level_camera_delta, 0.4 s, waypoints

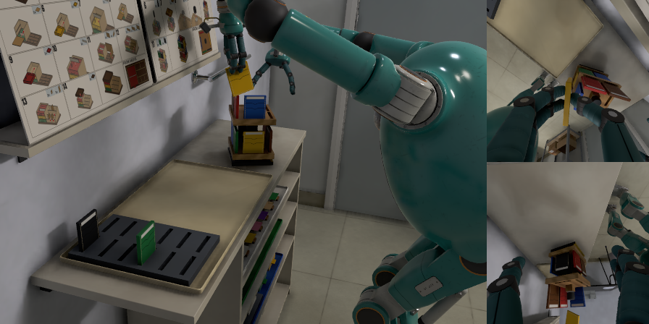R 116 437 1672, -16 82 -54, 95 -1 -30, 126, tips 0 -75 146, 12 74 147, -12 74 147. L -15 291 1314, 13 99 0, -36 4 93, 3, tips 0 10 145, 12 -10 146, -12 -10 146. Base. Camera 611, 1 40 92, 100 -3 0

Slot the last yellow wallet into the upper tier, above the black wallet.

R500500500500500500500 L527488611501517518497t500486493i500511495m500510495 B500500500
